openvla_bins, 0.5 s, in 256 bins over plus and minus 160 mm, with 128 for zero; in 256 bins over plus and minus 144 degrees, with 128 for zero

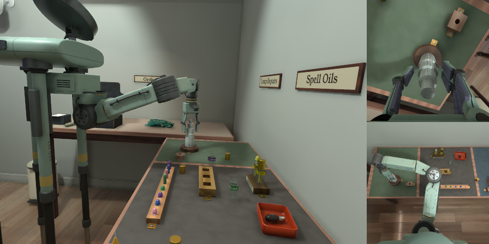R 39 40 1239, -4 98 17, -95 1 -30, 65. Base. Camera 372, 4 -98 -17

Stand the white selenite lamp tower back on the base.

131 68 117 128 128 128 194 128 128 128
